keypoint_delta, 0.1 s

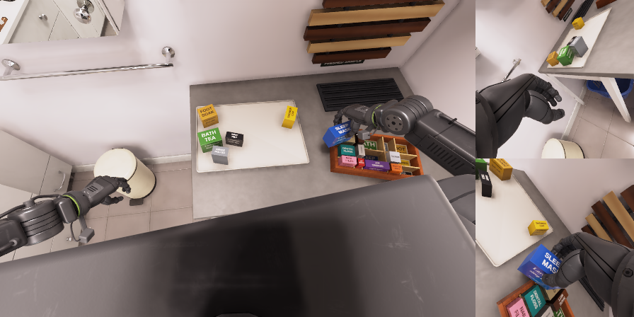R 332 558 351, 4 100 -4, -35 5 93, 36, tips 12 15 104, 20 63 105, 5 63 105, -8 35 47, -18 35 43. L -332 588 149, 4 99 9, -44 10 -89, 12, tips 13 -26 105, 20 -52 105, 6 -51 105, -9 -34 56, -18 -33 50. Base. Head -12 66. Camera 728, 0 91 41, 100 0 0

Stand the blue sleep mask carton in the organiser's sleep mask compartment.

R584500486486500504518500481t500512498i500494499m500494499r500501500l500500500 L500500500502499504498500496t500500500i500500500m500500499r500500500l500500500 B500500500 E500500
